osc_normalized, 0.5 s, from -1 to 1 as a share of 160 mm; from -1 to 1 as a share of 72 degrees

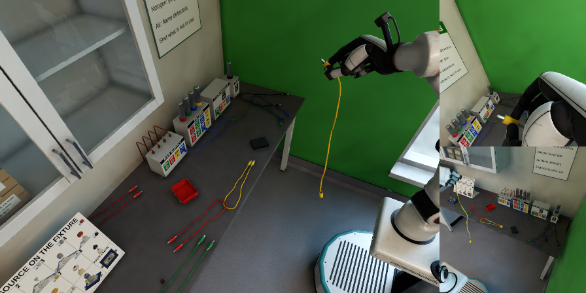R 564 91 1607, 74 7 -67, 10 -100 0, 0, tips 25 54 153, 26 82 155, 9 64 89, -14 61 80, -31 59 72. Base. Camera 451 836 2049, 39 -55 -73, -86 -51 -7

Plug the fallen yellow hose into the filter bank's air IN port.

[0.000, 0.000, 0.000, 0.000, 0.000, 0.000, 1.00, 0.000, 0.000, 0.000, 0.000, 0.000, 0.000, 0.000, 0.000, 0.000, 0.000, 0.000, 0.000, 0.000, 0.000, 0.000, 0.000, 0.000, 0.000]
